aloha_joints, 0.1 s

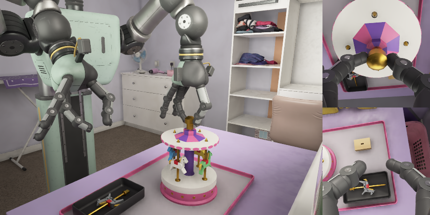R joints 131 48 -125 134 -61 -22 -102, 547 -210 242, 64 4 -77, 5 -100 -1, 26, tips 0 -23 145, 23 100 131, 0 21 147, -23 99 132. L joints 124 4 -129 83 -58 37 -15, 586 36 207, 1 1 -100, 100 -6 1, 21, tips 0 22 144, 23 -79 145, 0 -17 145, -23 -81 144. Torso joints 653. Camera 950 -429 373, -69 68 -23, 70 71 0
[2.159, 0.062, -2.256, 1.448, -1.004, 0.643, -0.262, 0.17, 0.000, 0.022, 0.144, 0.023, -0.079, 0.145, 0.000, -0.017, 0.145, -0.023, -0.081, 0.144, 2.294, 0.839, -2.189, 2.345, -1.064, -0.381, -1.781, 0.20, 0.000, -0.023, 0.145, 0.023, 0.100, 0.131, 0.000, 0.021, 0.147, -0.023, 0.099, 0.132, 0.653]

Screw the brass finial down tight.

[2.164, 0.059, -2.268, 1.455, -0.983, 0.645, -0.737, 0.05, 0.000, 0.001, 0.136, 0.023, -0.077, 0.146, 0.000, 0.010, 0.133, -0.023, -0.079, 0.145, 2.293, 0.840, -2.189, 2.345, -1.063, -0.383, -1.782, 0.20, 0.000, -0.022, 0.145, 0.023, 0.103, 0.129, 0.000, 0.020, 0.147, -0.023, 0.103, 0.129, 0.654]
